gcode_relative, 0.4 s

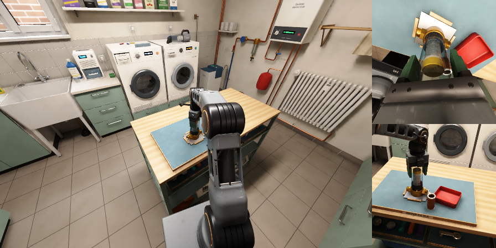R 564 -97 161, 0 1 -100, 75 -66 0, 66. Camera 20 140 656, 72 -23 -66, -31 -95 0

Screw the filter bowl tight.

G91 G1 X-0.1 Y0.0 Z-0.1 A-0.1 B-0.5 C51.4 S65.8
